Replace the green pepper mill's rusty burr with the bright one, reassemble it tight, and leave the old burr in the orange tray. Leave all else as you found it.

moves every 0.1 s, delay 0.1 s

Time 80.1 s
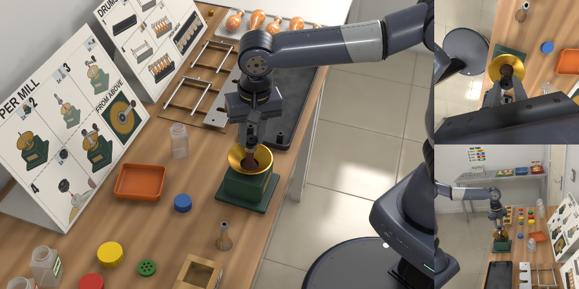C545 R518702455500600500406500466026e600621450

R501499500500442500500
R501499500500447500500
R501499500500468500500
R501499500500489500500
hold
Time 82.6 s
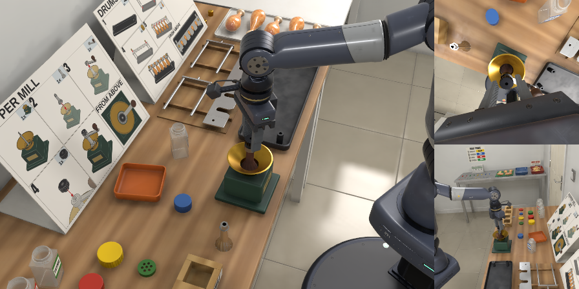C545 R518702455500600500476500597038e600621450

R501500500500559500500
R500500500500560500500
R500499500500559500500
R500499500499558501500
R501500500499558501500
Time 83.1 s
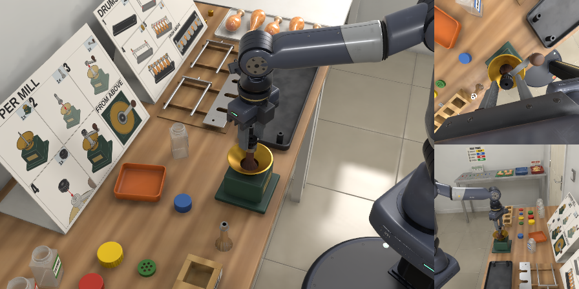C545 R518702455501600501578499562038e600621450

R501500500500559500500
R500500500500559500500
R500499500500554500461
R501499500500531500500
R501500500500510500500
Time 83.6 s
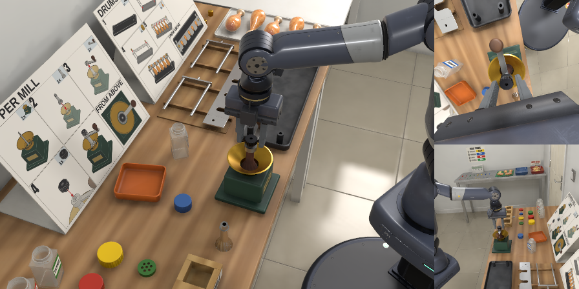C545 R518702455500600500592500460034e600621450

R501500500
R501500500500494500500
R501500500500472500500
R501500500500451500500
R501500500500443500500
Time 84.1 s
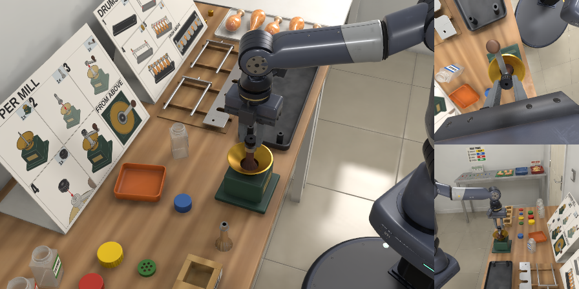C545 R518702455500600500595500469026e600621450

R501500500500442500500
R501500500500441500500
R501500500500441500500
R501500500500442500500
R501500500501441500500
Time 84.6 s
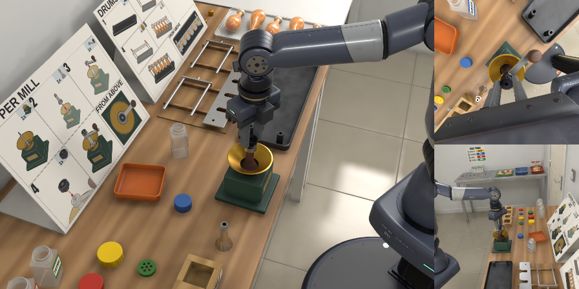C545 R518702455500600500571500571026e600621450

R501500500501441500500
R501500500500441500500
R501500500500441499500
R501500500501441500500
R501500500501441500500
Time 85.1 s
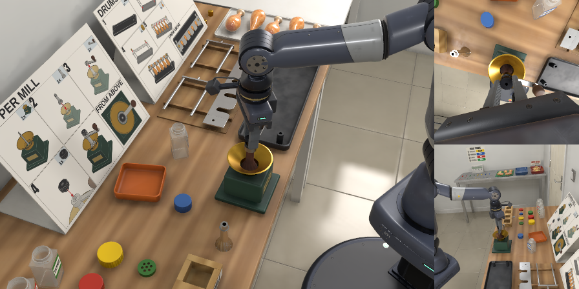C545 R518702455500600500467500594026e600621450

R501500500501440500500
R501499500501441500500
R501499500501441500500
R501498501501441500500
R501498500501441500500
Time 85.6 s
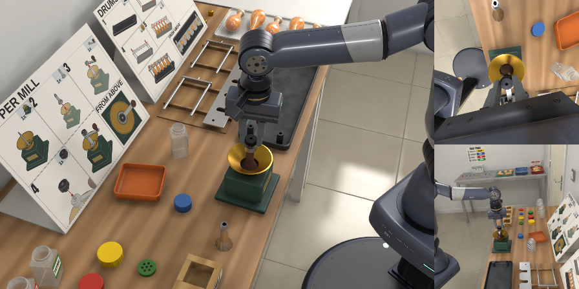C545 R518702455500600500401500511026e600621450

R501497500501441500500
R501497500500441500500
R501497500500441500500
R501497500500447500500
R501498500500468500500
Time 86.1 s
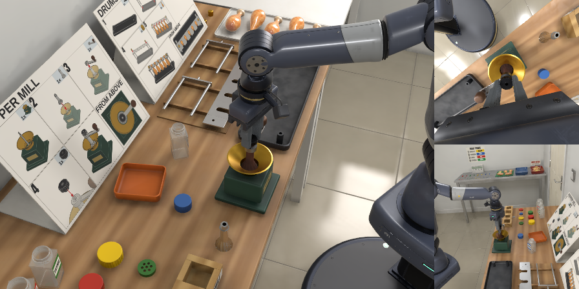C545 R518702455500600500447500415026e600621450

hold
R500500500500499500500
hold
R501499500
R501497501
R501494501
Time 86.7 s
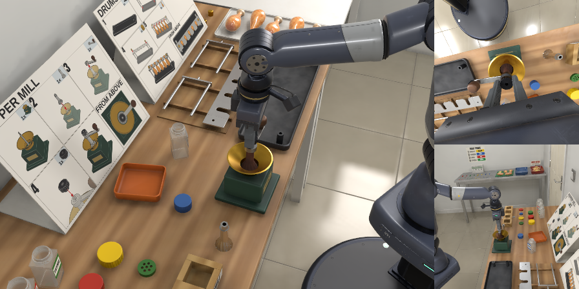C545 R518701455500600500473500404026e600621450

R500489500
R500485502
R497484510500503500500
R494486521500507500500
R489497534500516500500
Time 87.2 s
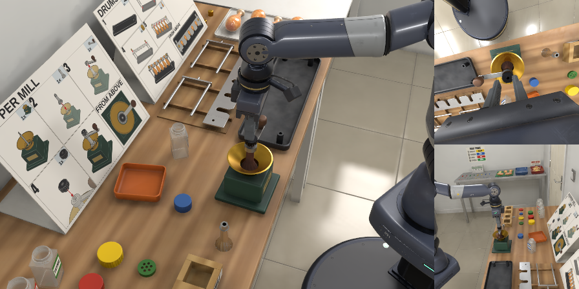C545 R518695457500600500471500404027e601620451

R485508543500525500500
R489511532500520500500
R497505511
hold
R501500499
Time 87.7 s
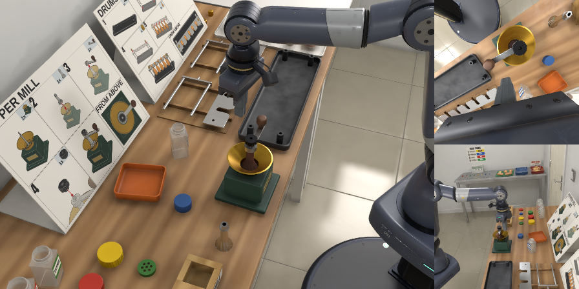C545 R513697472500600500445500416000e594623456

hold
R501496499500501500540
R502490496500504500540
R504488488500509500540
R507490479500514500536
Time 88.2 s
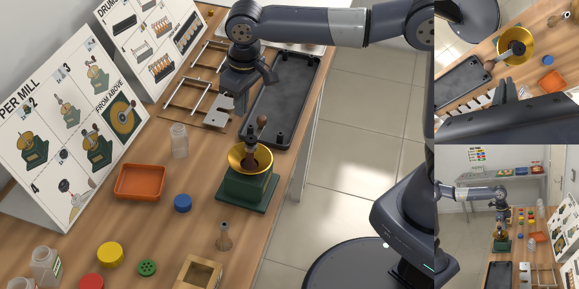C545 R513695472500600500443500418008e595623455

R510496473500518500500
R511502470500520500500
R509506474500517500500
R506509481500511500500
R503508490499506500500
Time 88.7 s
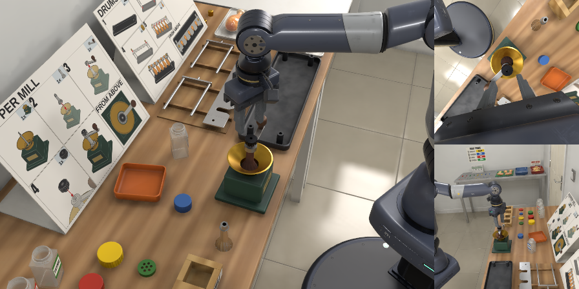C545 R518694458500600501420501439044e601621451

R502504496
hold
hold
R500505500
R500510500
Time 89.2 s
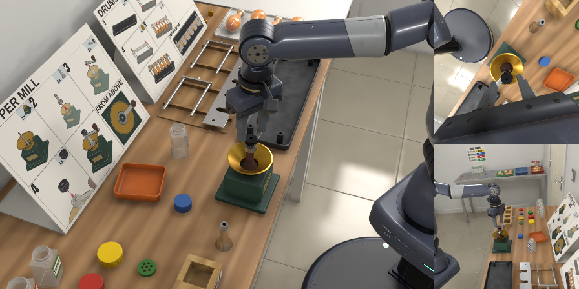C545 R518696455500600500417500444044e601620450

R500512500
R501511501
R500508501
R500504500501500501460
R500501500501500501460
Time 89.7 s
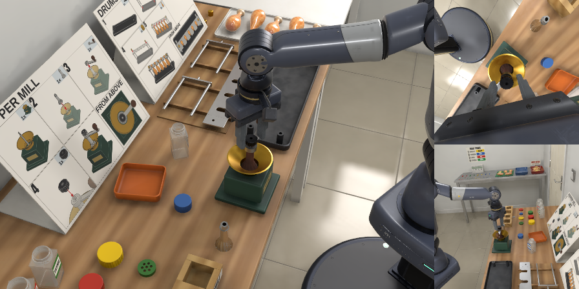C545 R518702456500600500417500444044e600621450

R501500500500500500460
R501500500500500500465
hold
hold
R500500500500496500500
R500499500500480500500
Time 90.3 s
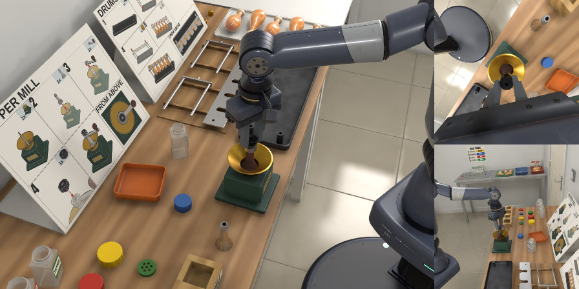C545 R518702455500600501417500444027e600621450

R500499500500464500500
R500498500500455500500
R501497500500456500500
R501497500500472500500
R501497500500489500500
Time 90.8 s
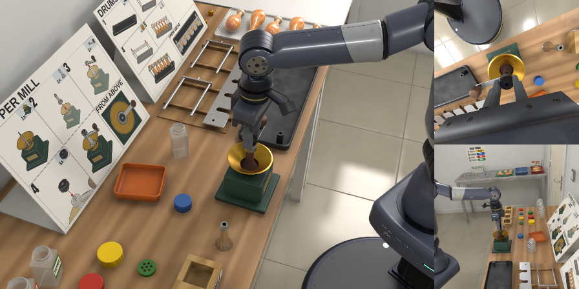C545 R518702455500600500464500407027e600621450

R500497500
hold
hold
R501498500
R501496500
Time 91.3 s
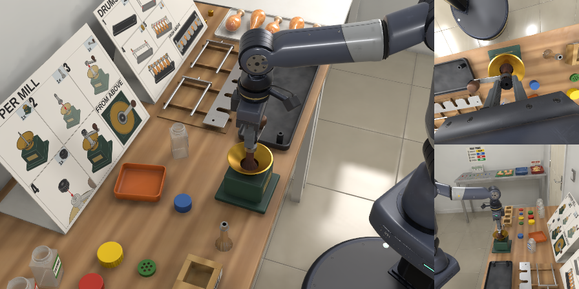C545 R518701455500600500473500404026e600621450

R501493500
R501491500
R500490500
R500491500
hold
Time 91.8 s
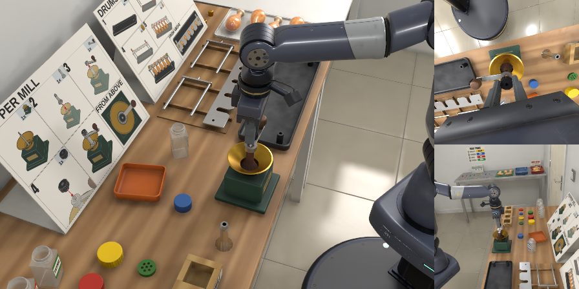C545 R518697455500600500473500404026e601620450

R501498500
hold
hold
R498494506500501500500
R495489514500504500500
R491494528500513500500
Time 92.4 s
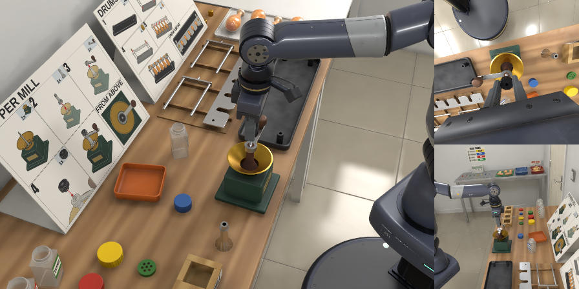C545 R518695456500600500473500404026e601620450

R487503540500521500500
R485516544500526500500
R486527542500529500500
R488536537501531501500
R490543530501531501500
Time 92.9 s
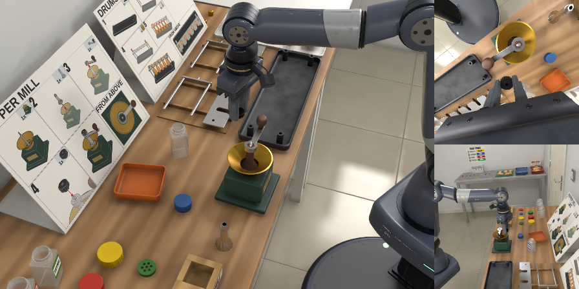C545 R511700476501600499437500422026e592624457

R493547522500530500500
R495549516500529500500
R497550510501526501500
R498549506501522501500
R499539502500513500500
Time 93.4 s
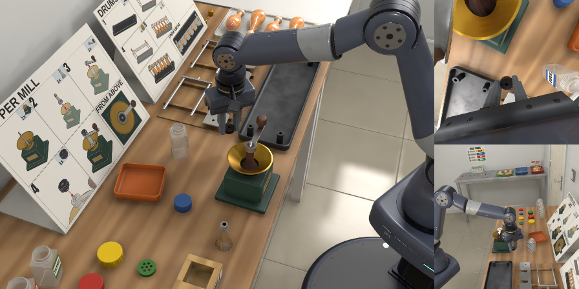C545 R507726488500600500405500467026e580632464

R500526500500505500500
R501515500
R501508500
hold
hold
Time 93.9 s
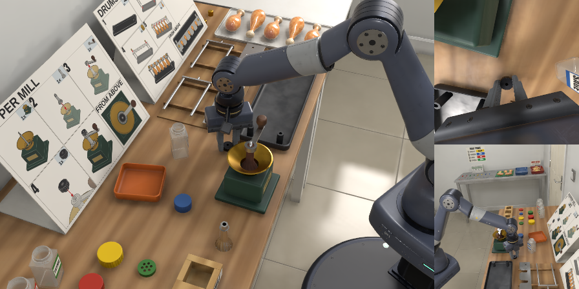C545 R507740489500600500402500479026e575636466

R501502500500500500518
hold
hold
hold
R500494499
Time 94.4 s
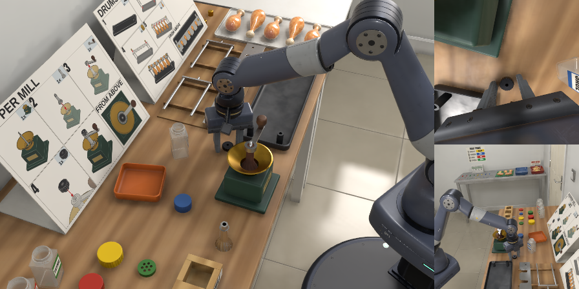C545 R507741489500600500402500480044e575636466

R500487499
R501475499499503501500
R501462499498508502500
R501454497496515504500
R501451494495521505500
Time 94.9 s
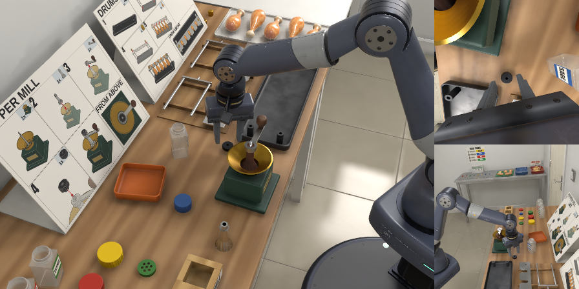C545 R507730488498600499401498485044e579633465

R502450491493525505500
R504450488492527505500
R506452483491527504500
R508456477490526504500
R510463469489526503500
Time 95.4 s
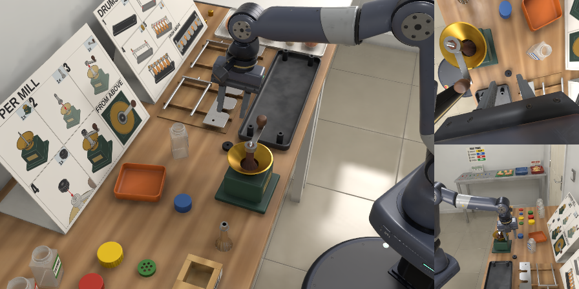C545 R508703483486599490406490532044e593624461

R514473461489526502500
R516487458489524502500
R516501457490521502500
R513510464492516501500
R509513476495508500500
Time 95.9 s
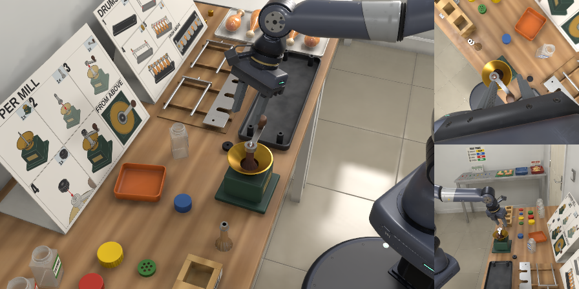C545 R515692462474595480431497573044e611618453

R505510489498502500500
hold
R501501500500500500500
hold
R500500500
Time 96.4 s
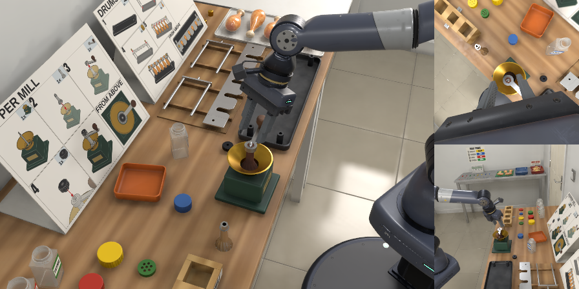C545 R518697455472594478437500578044e614617451

R500503500
R500510500
R500515500
R499517499
R500515499
